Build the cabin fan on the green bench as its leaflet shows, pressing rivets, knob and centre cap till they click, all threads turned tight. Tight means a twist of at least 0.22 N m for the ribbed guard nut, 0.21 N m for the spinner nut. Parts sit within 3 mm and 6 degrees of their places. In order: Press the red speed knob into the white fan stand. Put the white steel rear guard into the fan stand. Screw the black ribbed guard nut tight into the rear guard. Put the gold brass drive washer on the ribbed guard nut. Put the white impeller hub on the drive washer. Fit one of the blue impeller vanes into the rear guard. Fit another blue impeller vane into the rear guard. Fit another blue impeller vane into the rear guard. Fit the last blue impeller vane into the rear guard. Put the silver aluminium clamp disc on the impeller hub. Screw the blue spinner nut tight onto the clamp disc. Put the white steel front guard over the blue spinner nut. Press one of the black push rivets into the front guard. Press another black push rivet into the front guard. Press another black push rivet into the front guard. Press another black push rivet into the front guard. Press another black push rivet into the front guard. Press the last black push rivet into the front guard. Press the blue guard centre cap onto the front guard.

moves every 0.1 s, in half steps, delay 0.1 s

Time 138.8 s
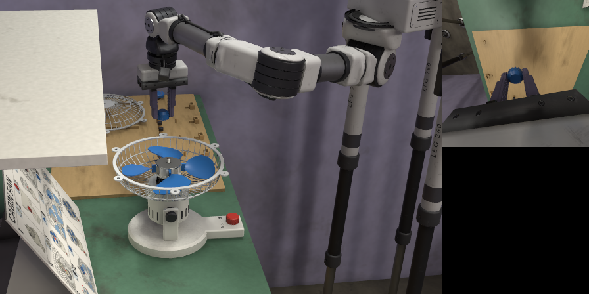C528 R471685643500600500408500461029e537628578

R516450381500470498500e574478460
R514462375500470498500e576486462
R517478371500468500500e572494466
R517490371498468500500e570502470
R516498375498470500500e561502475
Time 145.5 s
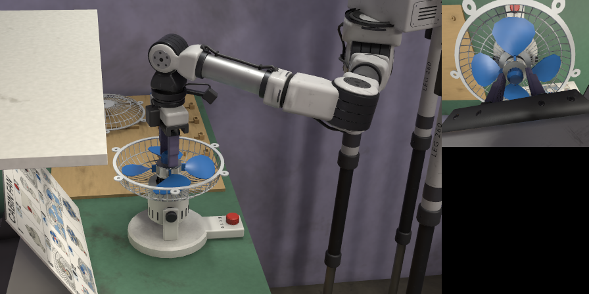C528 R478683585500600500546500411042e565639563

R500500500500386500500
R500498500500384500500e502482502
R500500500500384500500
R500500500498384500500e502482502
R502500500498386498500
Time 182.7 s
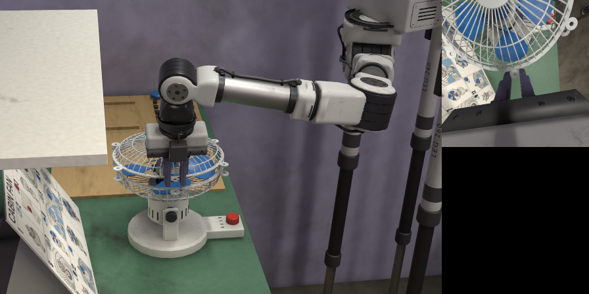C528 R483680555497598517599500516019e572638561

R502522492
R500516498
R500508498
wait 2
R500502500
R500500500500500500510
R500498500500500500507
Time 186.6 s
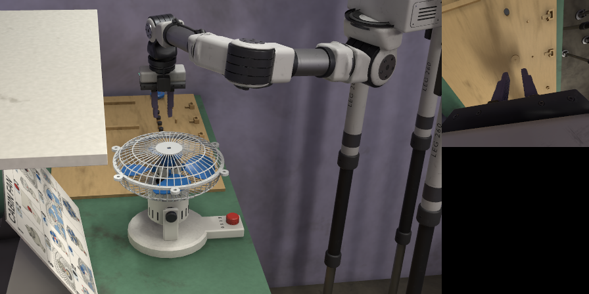C528 R468702679500600503599499516026e514634601

R487554607498500502500e443530593
R487552599496500502500e451534592
R490548582e464528578
R493542562498500500500e475524563
R494532534e488518531
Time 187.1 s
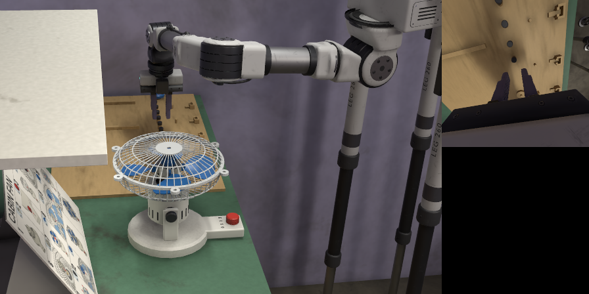C528 R465714701500600500599500517026e504640619

R497524514e495514512
R500514502
hold
hold
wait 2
R500514500
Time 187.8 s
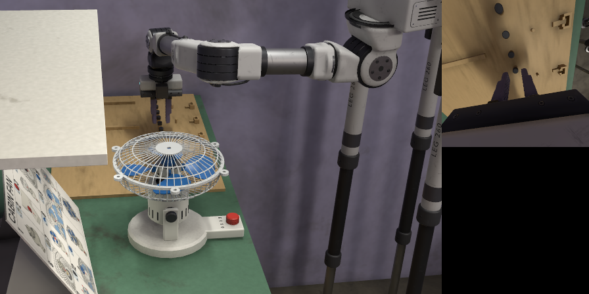C528 R465718704500600500599500517026e502643624

R500526498500502500500
R502530498
R500524500500500500475
R500514502
hold
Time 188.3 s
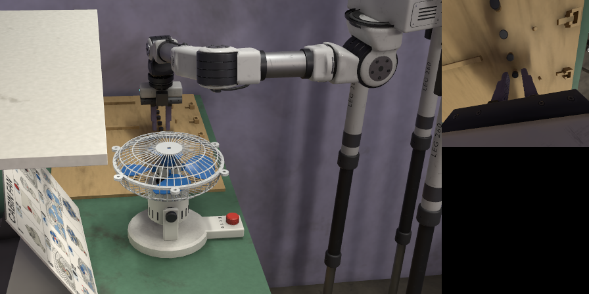C528 R465724704500600500599500516026e502647624

hold
hold
hold
R500498498
R500482500
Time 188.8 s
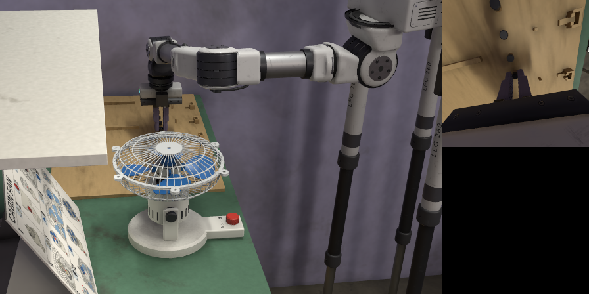C528 R465724704500600500599500516012e502647624

R500464498e502476496
R500444492e507462486
R503434478
R507434444
R511442410e538464416
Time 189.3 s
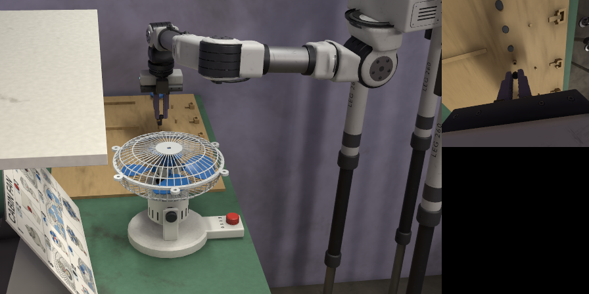C528 R465712701500600500599500516012e503641622

R514444391502500498500e549466404
R516440385e559464403
R516440383e565464409
R514440381e568466417
R514440383e572474422
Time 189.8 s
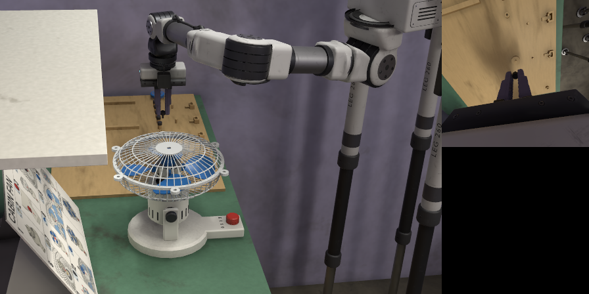C528 R469695669500600501599500516012e520630594

R514440383e576474428
R516442381e579474434
R516442381e579478442
R516442383e579482448
R516442381500500500500e576482456
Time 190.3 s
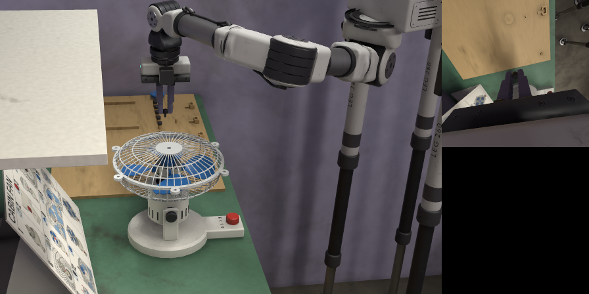C528 R473680638500600501599500516012e540624577

R516446379e574486462
R516454377e572492466
R516464375e566498471
R517472371e563498475
R517484369e559506477
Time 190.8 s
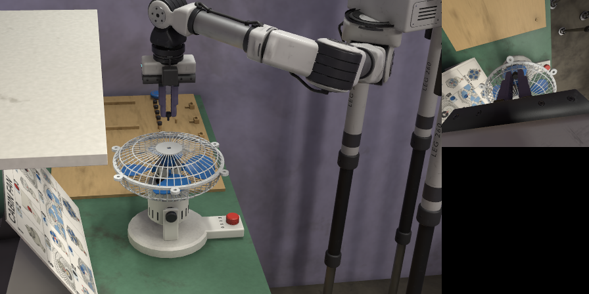C528 R477669609500600501599500516012e555622569

R517492369e551510481
R519500369e545516482
R519502369e539514486
R518508373e531512490
R516514381e524516491
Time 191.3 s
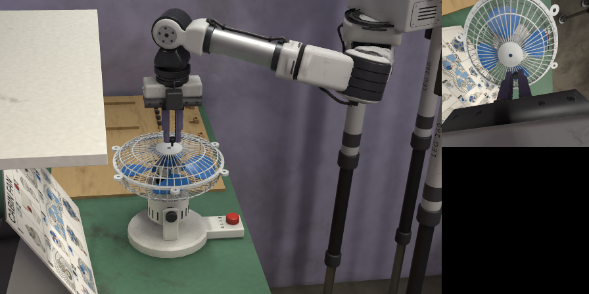C528 R481668574500600501599500516012e568625564

R513526403e514518493
R510534428
R506534460
R503526484
R500514498
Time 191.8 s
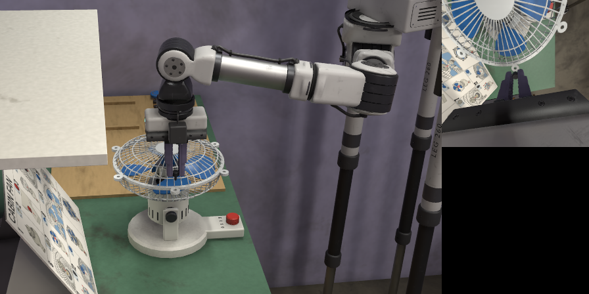C528 R483675555500600500599500516012e572630562

hold
hold
R498500500
hold
hold
R500502500
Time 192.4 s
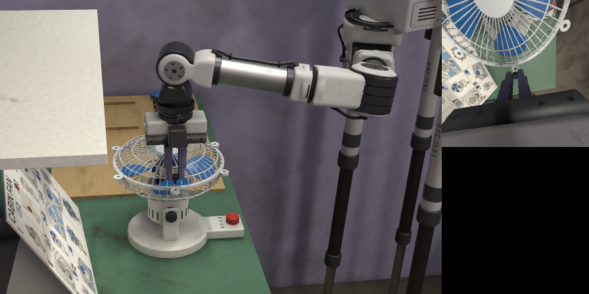C528 R483676555500600500599500516012e572631562

R500510502
R500518502
R500520502
R500516500
R500514500
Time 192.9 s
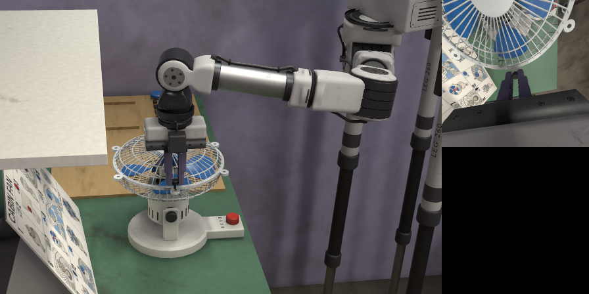C528 R483679555500600500599500516012e572633562

R500514500
R500514500
R500516500
R500516500
R500518500
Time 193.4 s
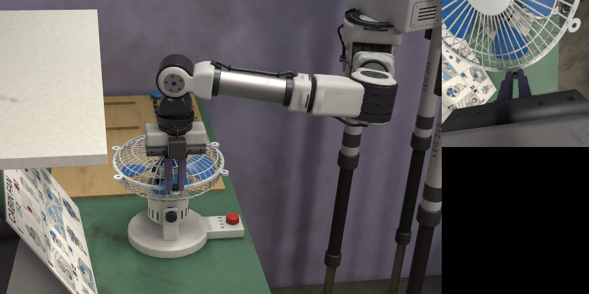C528 R483682555500600500599501516012e573634561

R500520500
hold
hold
R498520500
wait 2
R500508500
R500500500502500498512
R500498500
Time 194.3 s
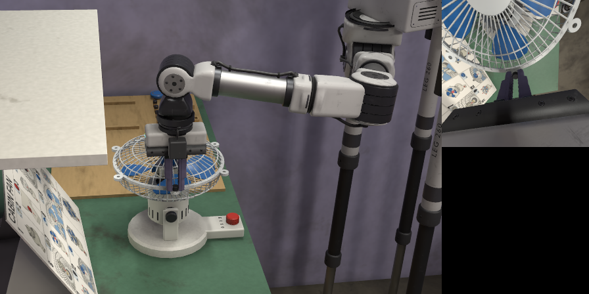C528 R483682555500600500599500516012e573635561

hold
hold
hold
R500498500
R500496500
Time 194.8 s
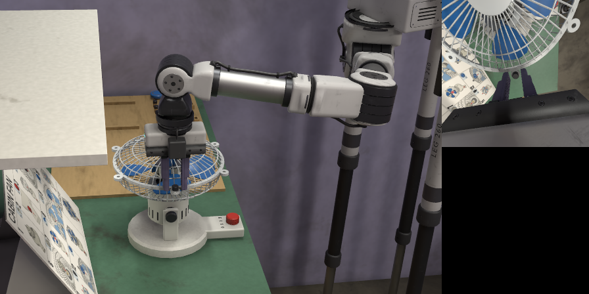C528 R483682555500600500599500516024e572635561

R500482500
R500468502
R500458508
R497456520500498500500e498472506
R491464550500494500500e494470508
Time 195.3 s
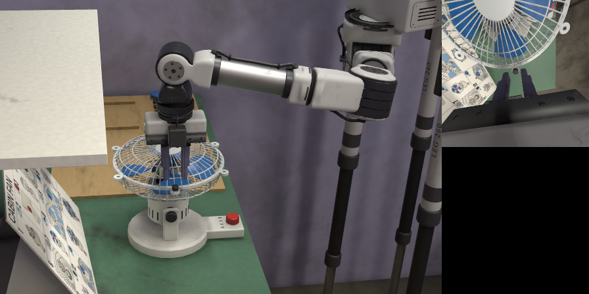C528 R483674557500600500599500516024e572631562

R488476583500492500500
R484488611500490500500
R482492623500488500500e474486509
R481498629500488500500e465482512
R481500629500488500500e459482516
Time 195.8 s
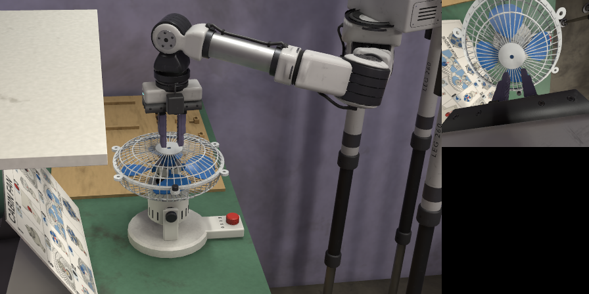C528 R480670581500600500597500524024e568627564

R481504629500488500500e451484520
R482506627502488500500e447488521
R482514627502488500500e441492525
R483524627502488500500e434496529
R484534625500488500500e430500532
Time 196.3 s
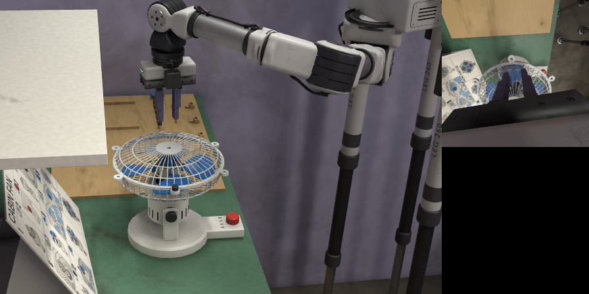C528 R475673618500600500593500536024e552623571

R484540623500488500500e428506536
R484546621500488500500e424508544
R484552617502488500500e423510550
R484554617502490500500e423514554
R484554617500490500500e423518560
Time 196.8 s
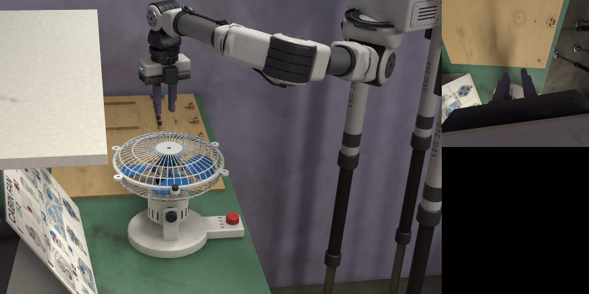C528 R472684647500600500589500545024e536624580

R484554617500490500500e425520566
R484556617500488502500e428522572
R484554617500488502500e432526577
R484554615500490500500e434526587
R484554617500490500500
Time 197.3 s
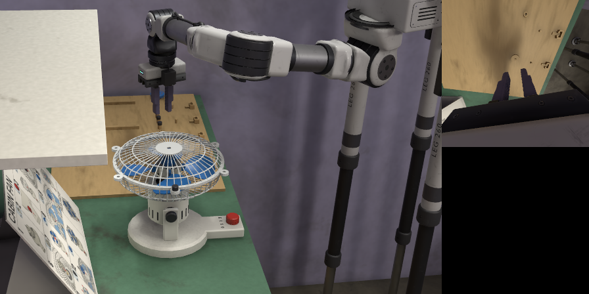C528 R467700680500600500584500555024e513631603

R484554615500488502500
R486554613502490502500e453534596
R487552605502490500500e461534594
R488546587500492500500e472532581
R491540564500494502500e481526563
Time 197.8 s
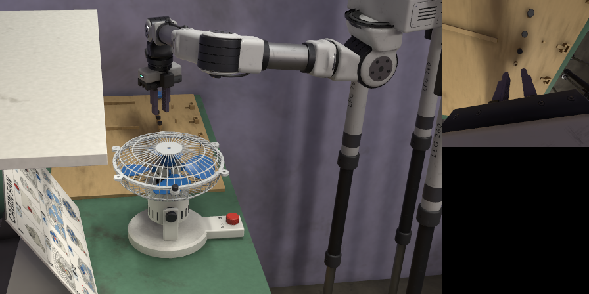C528 R464712706501600500579499562024e503638624

R494532536e490518536
R497524514
R500514502
hold
hold
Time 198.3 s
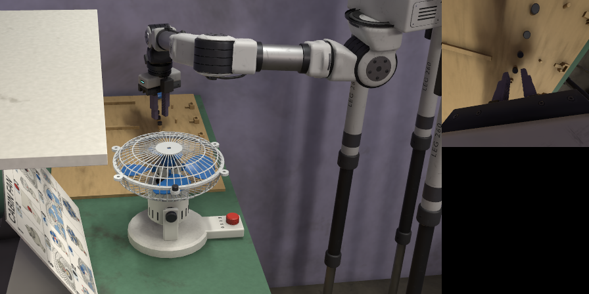C528 R463719713500600500578500563024e500643633

hold
R500512500
R500524500500498500500
R500528500
R500524500500500500476
R500514500
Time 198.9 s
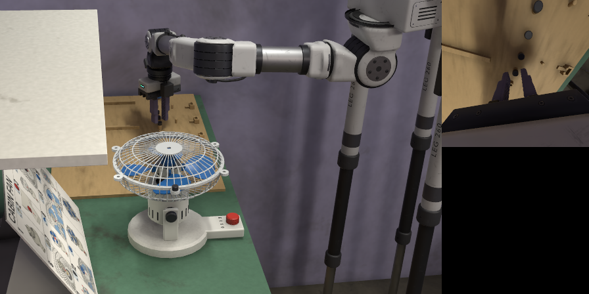C528 R463722713500600500577500564024e500645633

hold
hold
hold
hold
R500498500
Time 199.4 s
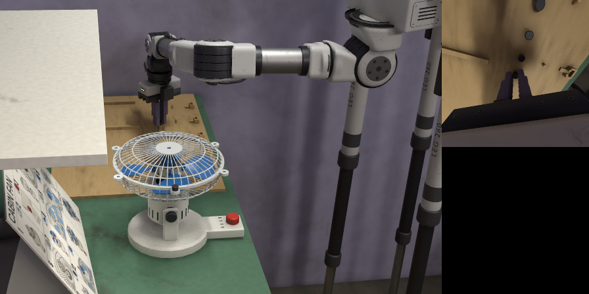C528 R463724713500600500577500563012e500646633

R500484500
R500466500e502476496
R500448494500498500500e505468488
R505438482e507464478
R514440453500494498500e517464447
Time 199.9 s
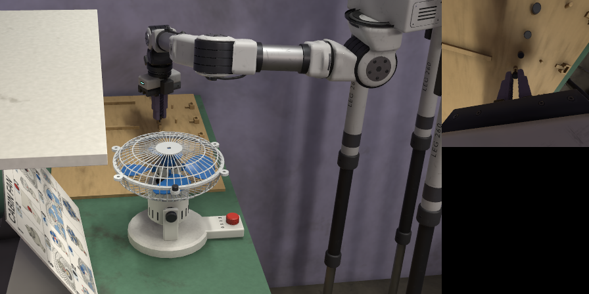C528 R463716712499600500577500564012e501641631

R526448423500492498500e526462423
R533452400500490500500e539462402
R536450392500488500500e549462396
R536450388500486498500e557466397
R536450386500488498500e565466401
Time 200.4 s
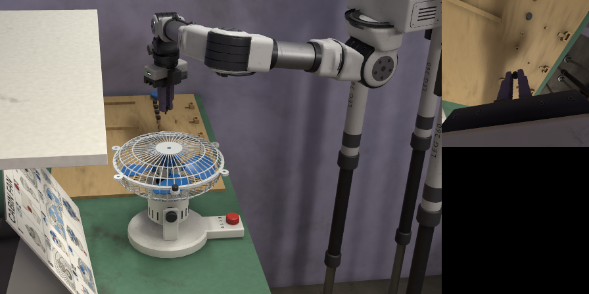C528 R469704693499600500572500569012e508632612

R538450386500488498500e575464404
R538450386500488498500e581466412
R538450386500488498500e586470418
R536450386500488500500e592474425
R536450386500486500500e598476431
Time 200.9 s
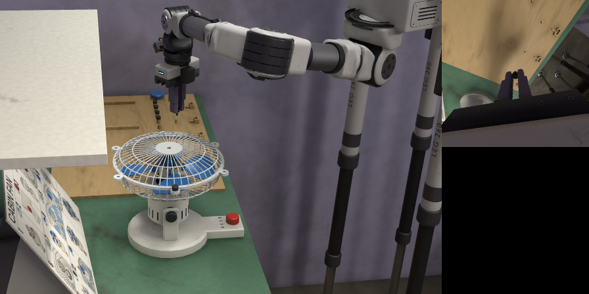C528 R479691663500600501564500577012e528624587

R538448386500488498500e599480439
R538448386500488498500e603484445
R536450386500488500500e603488453
R536454386500488500500e600492461
R538458384498488498500e596496469
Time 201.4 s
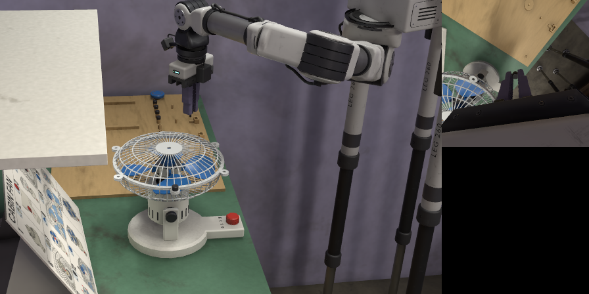C528 R489677630499600501554500584012e560619569

R538468382498486498500e598502473
R538480380500486500500e595506479
R540488378500486500500e593512483
R540494378500486500500e587516486
R538500382498488500500e575516492
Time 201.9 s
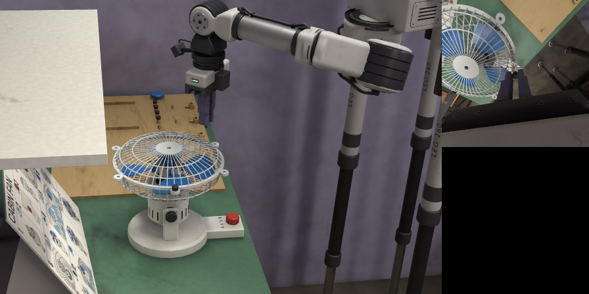C528 R498670602500600501545499590012e580620564

R536504390498488498500e562514495
R531514409500490498500e548516496
R524522431500492500500e534516498
R514526461498496500500
R505522484
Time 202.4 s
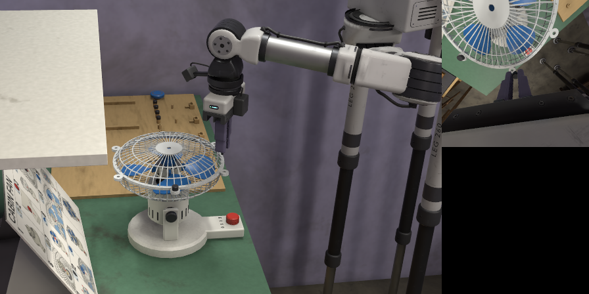C528 R507673575500600501535499594012e596625562

R500514498
hold
hold
hold
R500506500
R500518502
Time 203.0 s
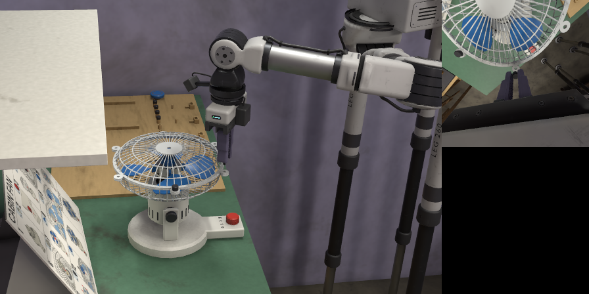C528 R507676574500600500535500594012e596626562

R500524502
R500520502
R500516500
R500514500
R500516500
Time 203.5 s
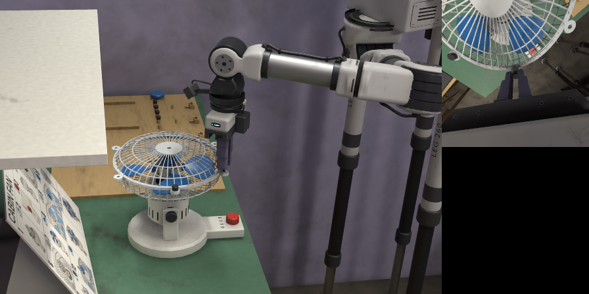C528 R507680575500600500535500594012e596629561

R500514500
R500512500
R500512500
R500514500
R500516500
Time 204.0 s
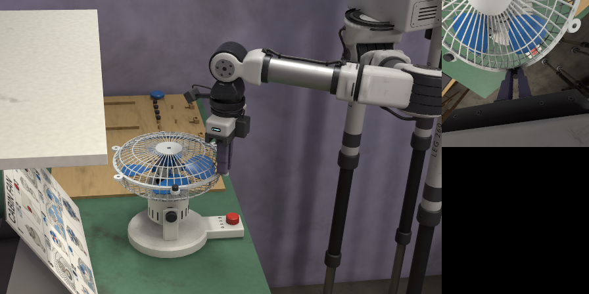C528 R507682575500600500535500594012e596630561

hold
R500516502
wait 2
R500506500
R500498500502500500512
R500496500
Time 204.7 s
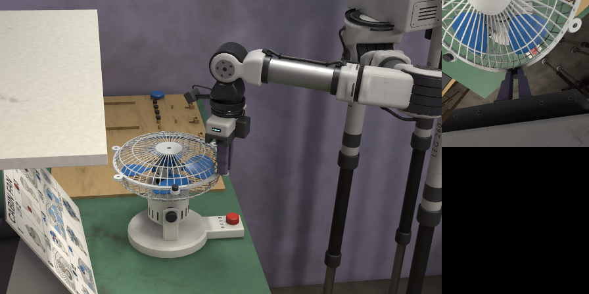C528 R507682575500600500535500594012e596630561

hold
hold
hold
hold
R500498500
R500484500
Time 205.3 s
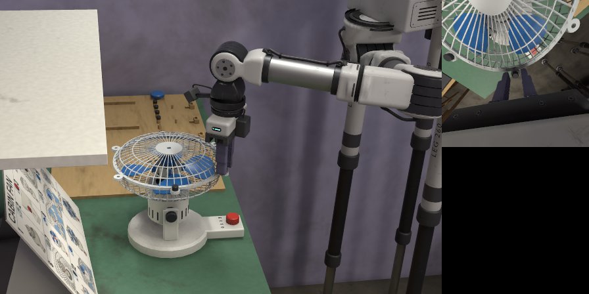C528 R507682575499600500535500594024e597630561

R500470502
R500460506
R495458514500498500500e492472506
R486466541500496500500e478468507
R476480571500492498500e462474504
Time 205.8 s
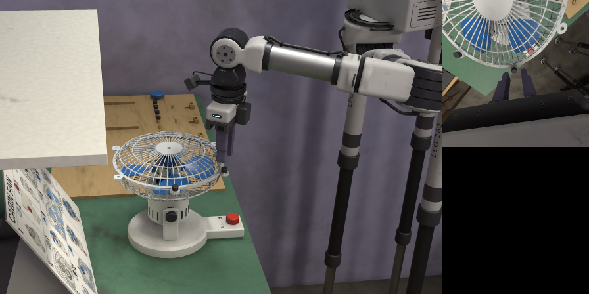C528 R507673577499600500534500594024e595625562

R467492598500490500500e444478505
R462498612500488500500e433474509
R462506620500488500500e423476512
R462512620500488500500e415480516
R462520620500488500500e411486517
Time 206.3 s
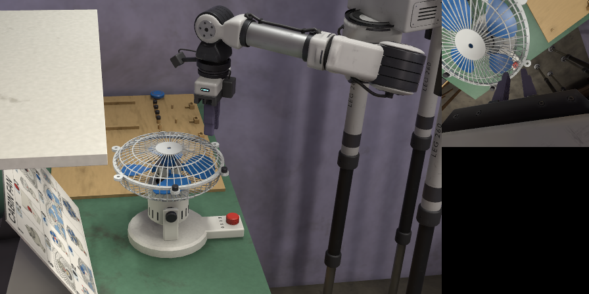C528 R498673604500600500525500597024e577618565

R462524618502488500500e401516515
R462530618502488500500e395526521
R462536616500488500500e394516531
R462540614500488500500e396504543
R464544614500490500500e397506551
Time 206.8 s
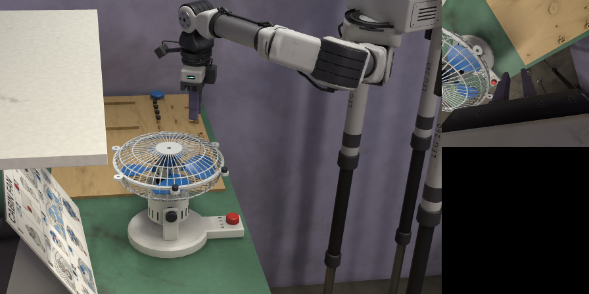C528 R488680635500600500514500599024e550621572

R464546612500490500500e401508557
R464546612500488502500e405510565
R464544612502488502500e408512573
R464546612500488500500e412518578
R464546612500488500500e416522584
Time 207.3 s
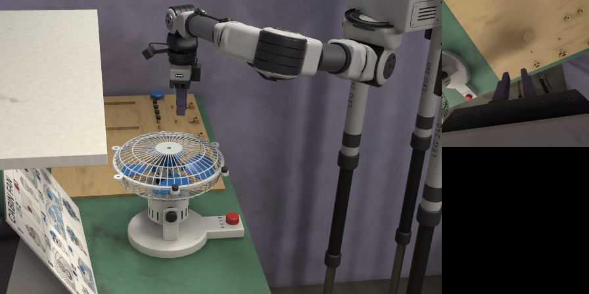C528 R480691662500600500505500600024e529623586

R464546612500490502500e424526586
R464546612502490502500e429528595
R464546612500488502500e437528599
R464546612500488500500e443536603
R462546610500490500500e453534604
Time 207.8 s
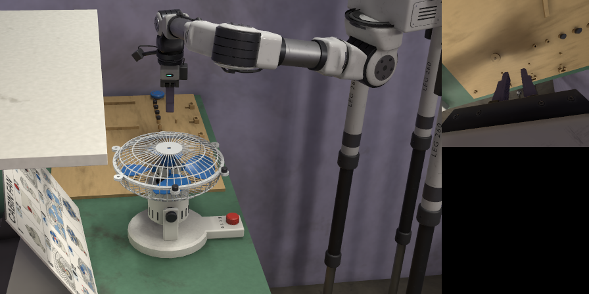C528 R470704694500600499493501600024e506631617

R465544606500490502500
R467542598500490502500
R474538581502492502500
R479536559502494502500e489524560
R486530533
